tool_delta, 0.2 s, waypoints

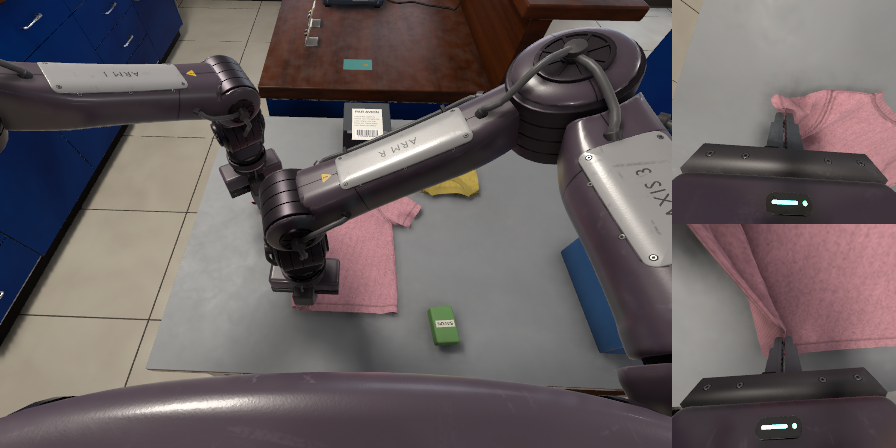R -49 582 209, 0 100 0, 100 0 -5, 3. L -162 561 414, 0 100 0, 88 0 48, 3. Base. Head 0 57. Camera 605, 0 84 54, 100 0 0

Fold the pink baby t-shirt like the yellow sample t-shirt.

R500501500500500499499 L497508499500500500499 B500500500 E499500
